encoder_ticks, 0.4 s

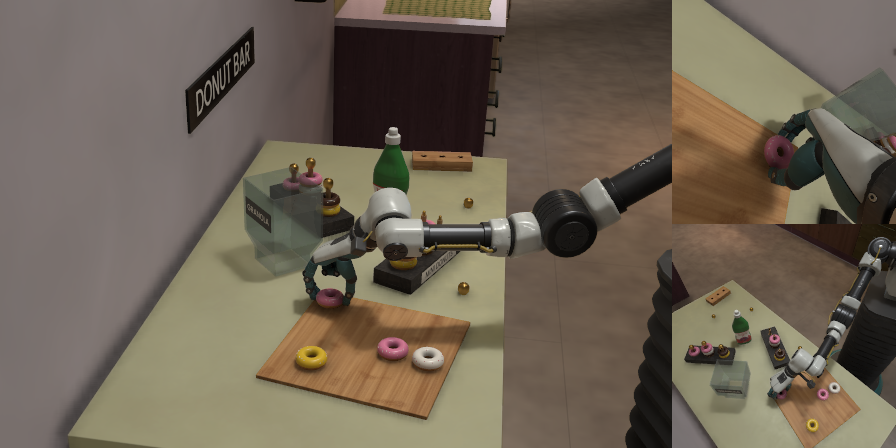R joints 49 7 43 -16 -59 34, 675 -356 33, 2 -1 -100, 84 -55 2, 49, tips 15 14 124, 24 78 125, 6 78 125, -9 40 63, -21 39 57. Torso joints 451. Base. Camera 930 1124 935, -16 -88 -45, -99 17 1
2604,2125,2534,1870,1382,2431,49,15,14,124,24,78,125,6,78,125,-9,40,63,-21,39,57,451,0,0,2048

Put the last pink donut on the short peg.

2590,2144,2713,1889,1212,2412,45,15,17,124,24,77,125,6,77,125,-10,40,63,-21,39,57,451,0,0,2048
